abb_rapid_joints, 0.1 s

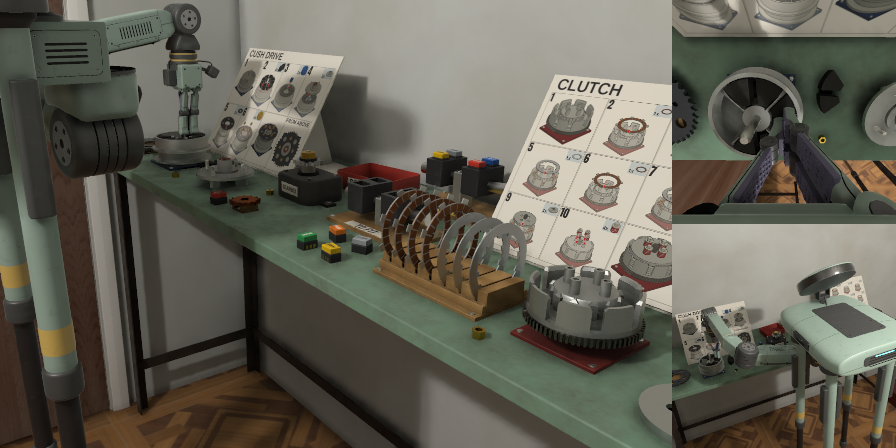R joints -98 105 80 88 75 100 7, 560 426 96, 0 0 -100, 0 -100 0, 0. Torso joints 590. Base. Camera -61 -1011 356, 57 76 -31, 81 -59 1
MoveAbsJ [-97.6,105.2,80.1,87.7,74.9,100.3,7.1], vmax, fine, tool0;
g_MoveTo 0.0;
Set_torso [590.2];
Set_base [0.0,0.0,0.0];

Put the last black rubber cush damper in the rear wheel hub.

MoveAbsJ [-96.0,108.6,77.3,85.7,71.8,103.5,6.9], vmax, fine, tool0;
g_MoveTo 40.0;
Set_base [-0.2,-0.2,0.0];
